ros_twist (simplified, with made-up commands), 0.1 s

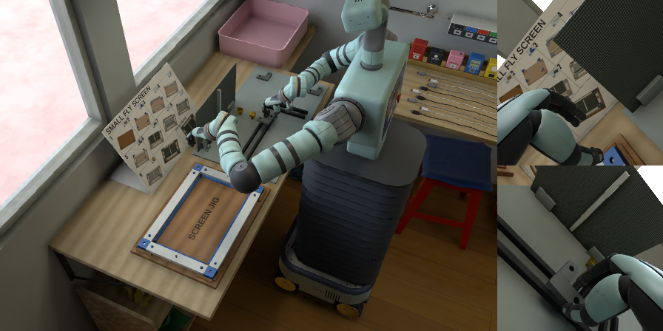R 372 -52 77, 0 0 -100, 100 1 0, 17, tips 13 25 104, 17 55 105, 3 54 105. L 521 253 127, 10 0 -99, -99 0 -10, 42, tips 12 -12 105, 18 -66 105, 3 -66 105. Base. Camera -163 1263 1384, 29 -60 -75, -90 -43 0

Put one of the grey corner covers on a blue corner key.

right_twist: {linear: {x: -0.051, y: 0.207, z: 0.008}, angular: {x: 0.00, y: 0.00, z: 0.00}}
right_gripper: {position: 0.002}
right_thumb: {thumb_x: 0.000, thumb_y: 0.000, thumb_z: 0.000}
right_index: {index_x: 0.000, index_y: 0.000, index_z: 0.000}
right_middle: {middle_x: 0.000, middle_y: 0.000, middle_z: 0.000}
left_twist: {linear: {x: 0.000, y: 0.000, z: 0.000}, angular: {x: 0.00, y: 0.00, z: 0.00}}
left_gripper: {position: 0.042}
left_thumb: {thumb_x: 0.000, thumb_y: 0.000, thumb_z: 0.000}
left_index: {index_x: 0.000, index_y: 0.000, index_z: 0.000}
left_middle: {middle_x: 0.000, middle_y: 0.000, middle_z: 0.000}
cmd_vel: {linear: {x: 0.000, y: 0.000}, angular: {z: 0.00}}
